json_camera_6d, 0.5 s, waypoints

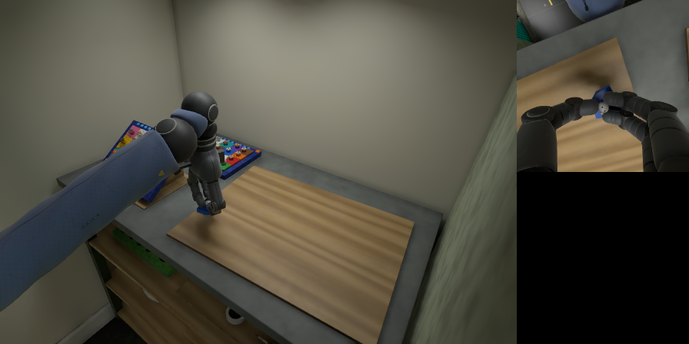R -129 89 784, -2 84 54, -52 -47 71, 4, tips 0 -17 158, 15 10 159, -15 10 160. Base. Camera 563, 2 -84 -54
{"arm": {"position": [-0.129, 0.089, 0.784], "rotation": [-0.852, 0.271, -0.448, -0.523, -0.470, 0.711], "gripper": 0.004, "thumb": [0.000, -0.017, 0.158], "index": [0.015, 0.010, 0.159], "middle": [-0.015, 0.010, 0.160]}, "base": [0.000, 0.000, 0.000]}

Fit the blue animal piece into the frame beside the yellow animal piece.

{"arm": {"position": [-0.035, 0.024, 0.888], "rotation": [-0.521, 0.453, -0.723, -0.854, -0.290, 0.433], "gripper": 0.000, "thumb": [0.000, -0.015, 0.157], "index": [0.015, 0.008, 0.158], "middle": [-0.015, 0.007, 0.158]}, "base": [0.000, 0.000, 0.000]}
